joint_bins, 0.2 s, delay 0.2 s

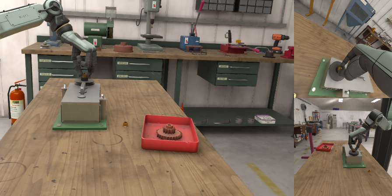R joints 31 9 98 -31 -86 55, 477 -344 135, 0 0 -100, 2 -100 0, 2, tips 20 42 148, 21 73 149, 8 52 88, -13 49 78. Torso joints 834. Base. Camera -639 -775 364, 95 15 -26, 17 -98 6

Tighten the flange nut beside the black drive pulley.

126 133 122 122 118 146 0 128 129 128 128 128 128 128 128 126 128 128 127 128 128 128 128
